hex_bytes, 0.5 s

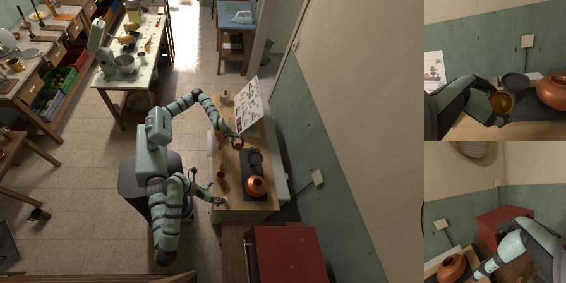R 53 879 296, 67 61 42, 55 -2 -84, 81, tips 13 -10 103, 18 89 104, 3 90 105. L 204 1051 654, 21 82 -54, -93 -1 -38, 44, tips 13 -10 104, 17 -68 105, 3 -66 105. Base. Camera 1245, 3 84 55, 100 -4 0

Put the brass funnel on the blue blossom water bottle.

80080080080080080000080080080080080080080080080070F2B18849777FF5E8A32800800800800800800800800800800800800
